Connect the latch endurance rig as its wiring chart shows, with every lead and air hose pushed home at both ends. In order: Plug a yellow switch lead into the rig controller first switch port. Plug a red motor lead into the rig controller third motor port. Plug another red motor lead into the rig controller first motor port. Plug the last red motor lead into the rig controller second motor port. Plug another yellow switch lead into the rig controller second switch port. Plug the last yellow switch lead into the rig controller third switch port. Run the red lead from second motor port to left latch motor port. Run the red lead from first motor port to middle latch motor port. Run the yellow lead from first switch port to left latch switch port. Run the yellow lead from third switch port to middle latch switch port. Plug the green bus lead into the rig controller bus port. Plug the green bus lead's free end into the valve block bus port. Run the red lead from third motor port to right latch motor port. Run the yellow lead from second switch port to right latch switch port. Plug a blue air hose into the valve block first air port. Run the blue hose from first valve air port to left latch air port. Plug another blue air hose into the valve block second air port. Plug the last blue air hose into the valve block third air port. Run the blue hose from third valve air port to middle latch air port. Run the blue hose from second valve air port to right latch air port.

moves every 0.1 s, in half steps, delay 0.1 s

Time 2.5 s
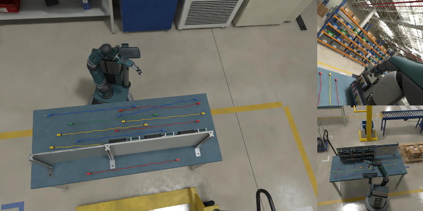C568 R498865458544588481576452457096t515488623i521606624m504606625e418914494

hold
R500498500
R500492500e500492500
R500484500e499482501
R500474500e499474501
R500466500e499466501
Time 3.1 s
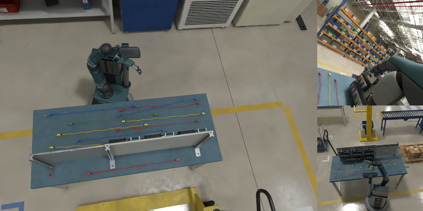C568 R498863458544588481576452457096t515488623i521606624m504606625e418912494

R500460500e500460500
R500454500e506456497
R500446500e514454492
R500448500e512454495
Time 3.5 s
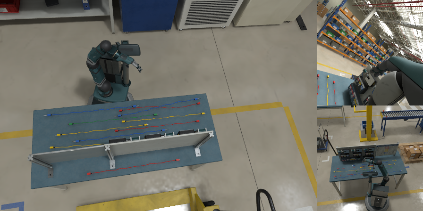C568 R498855458544588481576452457096t515488623i521606624m504606625e419904494

R500452500e506456497
R499456501e500456500
R500458500e499458501
R500460500e494458503
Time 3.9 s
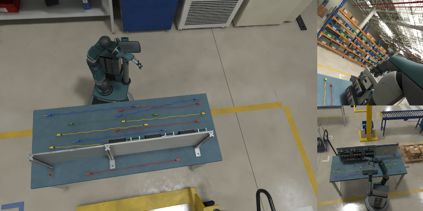C568 R498844458544588481576452457096t515488623i521606624m504606625e420894493

R500458500e497458503
R500456500e500456500
R500454500e504456499
R500458500e500458500
